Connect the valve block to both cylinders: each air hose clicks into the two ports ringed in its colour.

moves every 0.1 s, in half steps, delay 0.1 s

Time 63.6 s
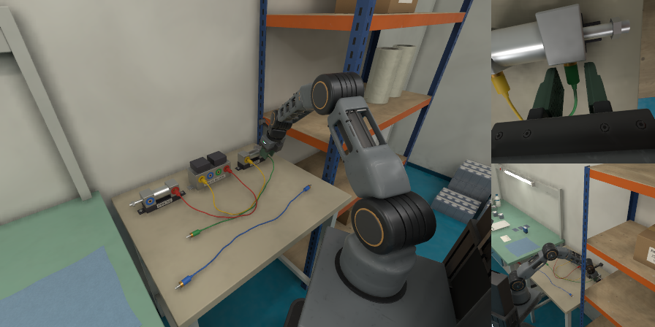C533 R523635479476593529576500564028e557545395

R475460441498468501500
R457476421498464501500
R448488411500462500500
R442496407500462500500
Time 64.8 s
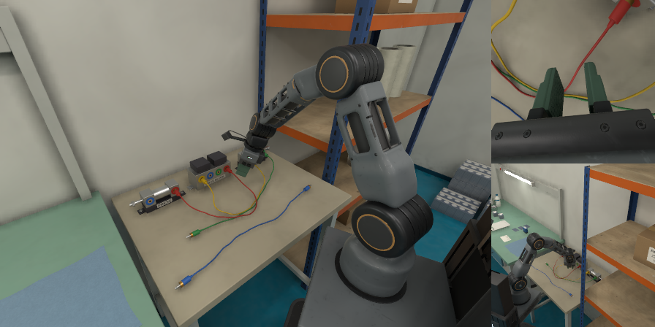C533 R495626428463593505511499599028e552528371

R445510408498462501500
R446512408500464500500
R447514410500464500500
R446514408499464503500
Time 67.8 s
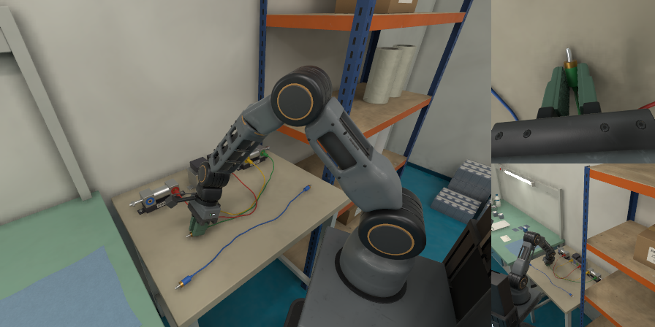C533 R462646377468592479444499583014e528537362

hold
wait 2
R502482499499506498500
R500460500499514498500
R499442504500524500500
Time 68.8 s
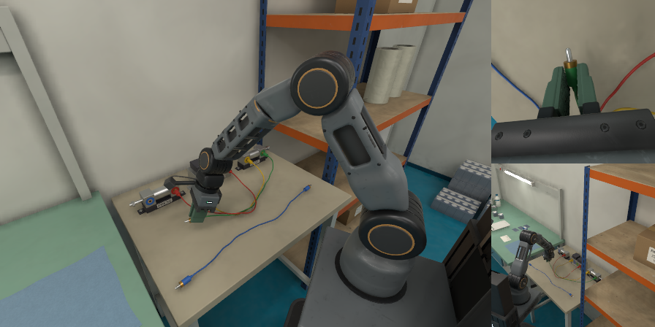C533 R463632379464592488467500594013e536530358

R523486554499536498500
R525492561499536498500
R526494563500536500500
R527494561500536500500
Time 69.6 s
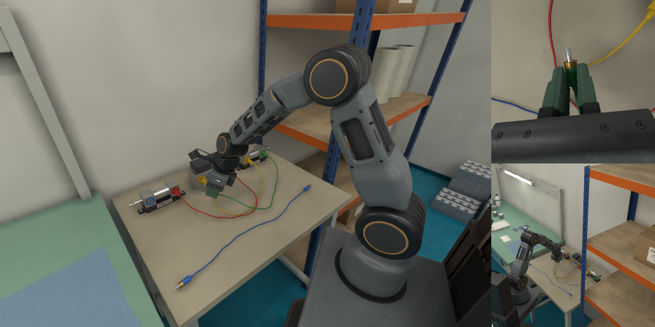C533 R473628404462592507519500598013e543527361

R527502561499536498500
R527506561499536498500
R528506563502536499500
R528506563502536499500
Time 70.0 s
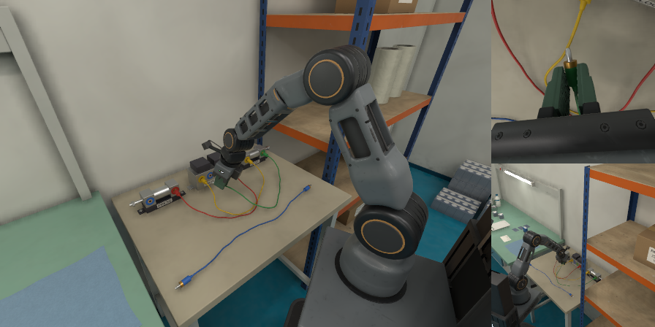C533 R479629417466593516544501590013e544528365

R525508559500536500500
R517514555500538500500
R507522550499536498500
R496528541501532497500
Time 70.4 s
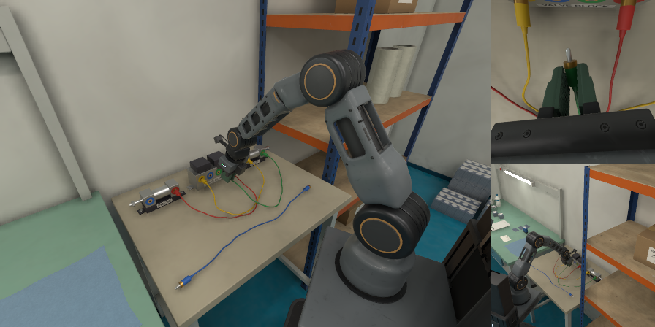C533 R483631429471593524566501575013e544530370

R489530533502528499500
R491520518502518499500
hold
R500500500
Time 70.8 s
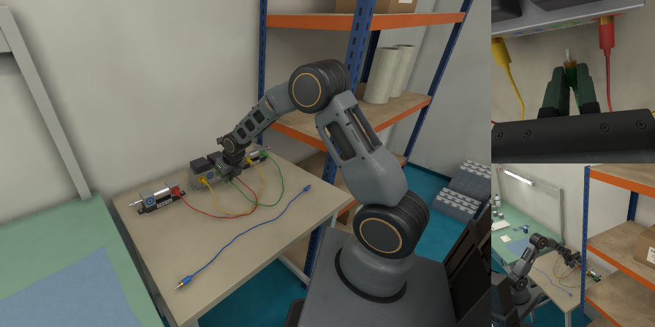C533 R481636435476593529577500563013e539535374

hold
R498500501
R493500511
R486500521501502502500
R484500524
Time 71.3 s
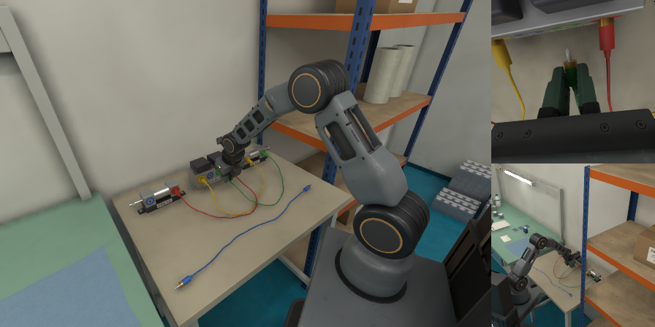C533 R481636435476593529577500563013e539536375

R486498521
R487500519
R486500517
R485498519
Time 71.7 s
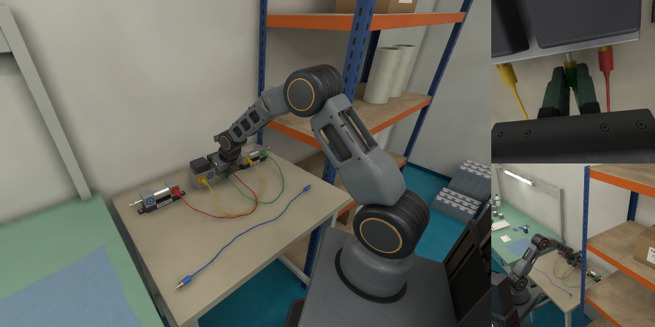C533 R478636440476592529578501563013e537539377

R480498525
R482496522
R480496523
R480496525
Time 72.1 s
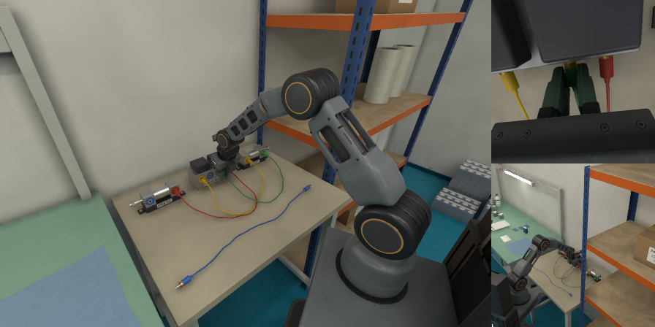C533 R477636441477594527578500563013e536541379

R479496525
R479496527
R479496527
hold
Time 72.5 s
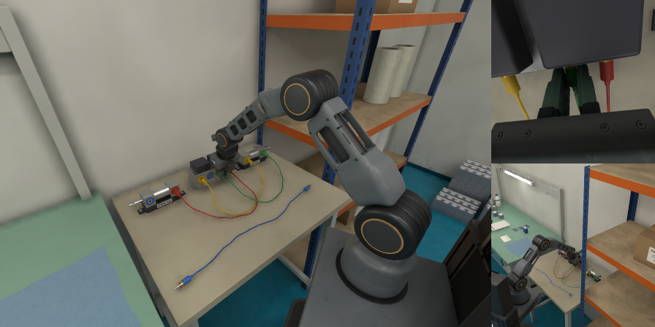C533 R476636442478594527578500563013e535542379

hold
R488498514
R495500506
R498500501
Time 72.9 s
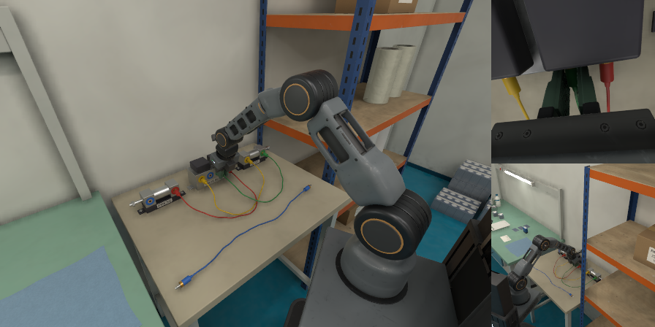C533 R476636442478594527578501563013e535541379

R501500497
hold
hold
R502500499500500500515
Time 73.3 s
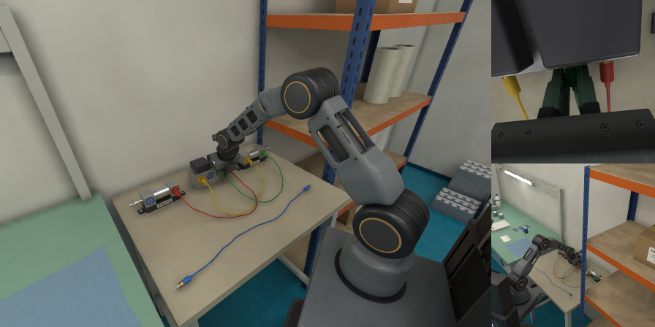C533 R476636442476592529578501563013e536540378

hold
hold
hold
hold
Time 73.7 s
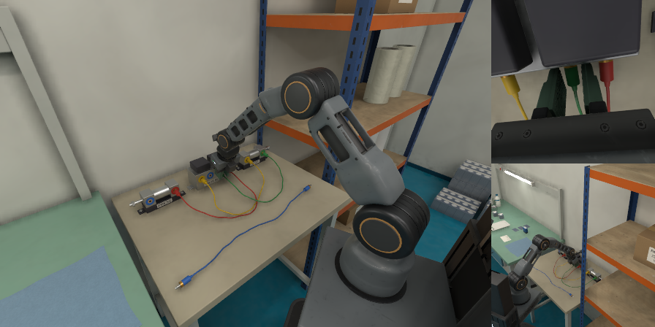C533 R476636442476592529578501563027e536540378

hold
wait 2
R503478491500490500500
R507456481500478500500
R506448465500468500500
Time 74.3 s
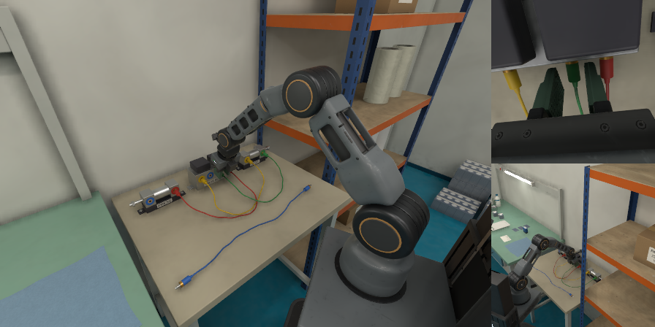C533 R477633441474592528575500566028e537539378

R501462449500464500500
R492476433498462501500
R489488422498462501500
R487496416500462500500
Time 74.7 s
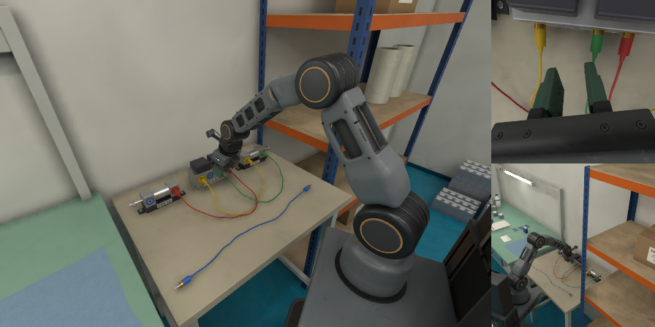C533 R477626429468592521556501583028e542532371

R488496414500462500500
R489496416498464501500
R487498416498462501500
R486500414500462500500
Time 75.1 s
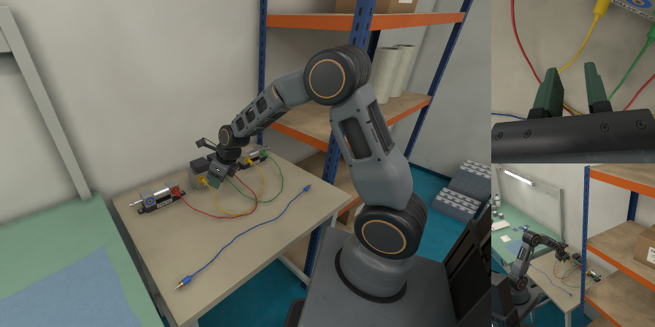C533 R474626411464592512531500595028e544528364

R488500414500462500500
R489500416498462501500
R489502418498462501500
R489506416500464500500
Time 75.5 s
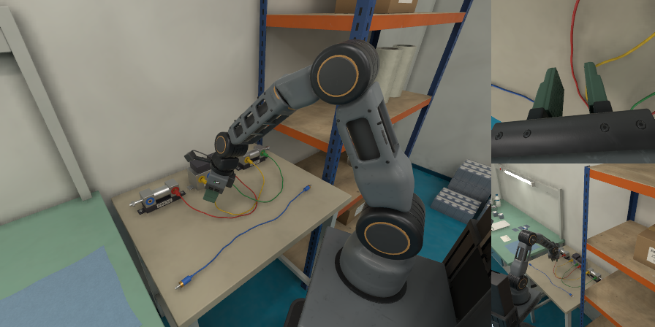C533 R472626394462592501504500600028e545525358

R488506414500464500500
R489508416500462500500
R489510418498462501500
R489512418498462501500
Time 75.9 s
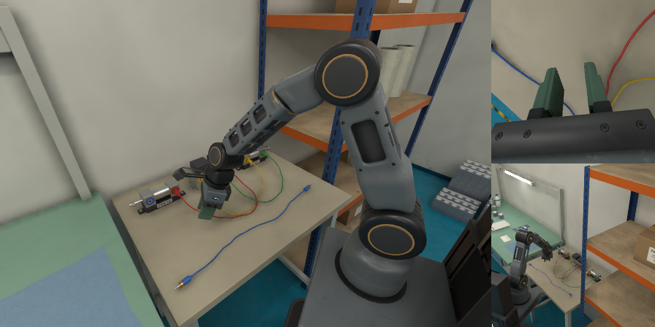C533 R469627376463593492477499597028e544524353

R491512417500462500500
R491514417500462500500
R489514416500462500500
R489514418499462498500
